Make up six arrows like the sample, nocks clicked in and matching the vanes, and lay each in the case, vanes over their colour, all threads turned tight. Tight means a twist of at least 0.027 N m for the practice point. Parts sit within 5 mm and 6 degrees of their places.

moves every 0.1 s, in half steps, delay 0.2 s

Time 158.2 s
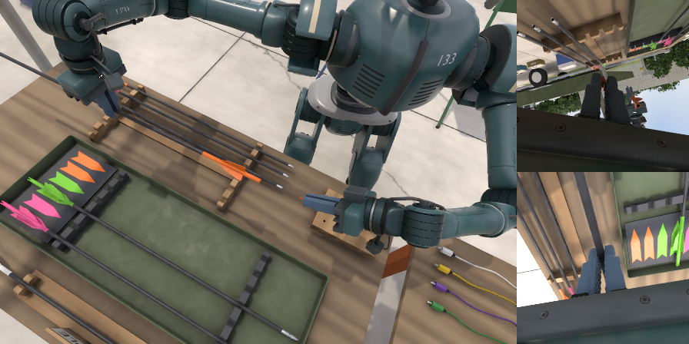C560 R432625361500600500454500411007e461595426 L537635317422546542439460431007e650630314

L459456486562488521500
L456462492551492517500
L455476507534496511500
L456490517515498506500
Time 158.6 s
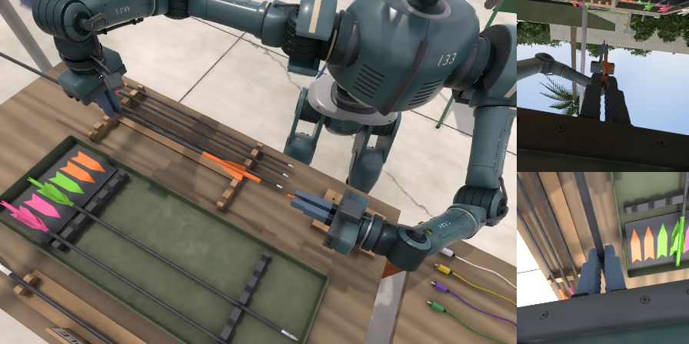C560 R432625361500600500454500411007e461595426 L528624313412509547453492412007e642639319

L466496517504500501500
L477500512
L489502506
hold
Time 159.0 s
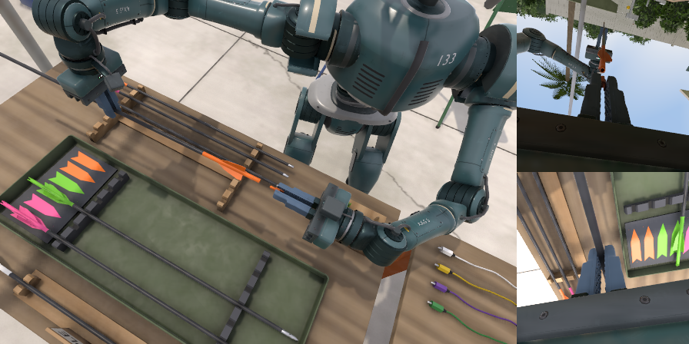C560 R432625361500600500454500411007e461595426 L520622316411500546454500411007e634641322

hold
L500500500
L496500503493500505500
L493498505483500509500
L493498505481500509500
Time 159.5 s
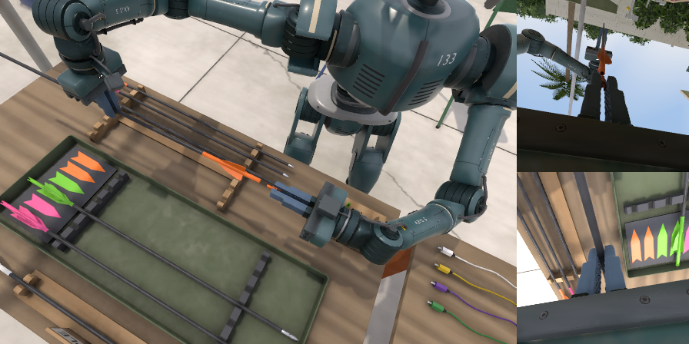C560 R432625361500600500454500411007e461595426 L519622316411500546454499411007e633641322

L492500503481500511500
L492500503481500511500
L493500505483500509500
L493500505489500506500
